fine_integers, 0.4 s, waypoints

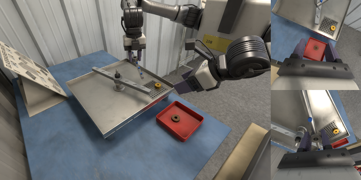R 525 -203 207, 0 0 -100, -87 50 0, 31. L 552 87 232, 18 -68 -71, -97 -26 0, 60. Camera 895 267 506, -47 -60 -64, -77 63 -3
52525,-20347,20655,-15762,27175,14,3123,55207,8670,23181,20144,-15509,8314,6032

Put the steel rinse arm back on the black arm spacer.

60912,-20637,22074,-11728,29122,43,1667,55263,8692,23221,20139,-15509,8319,6032
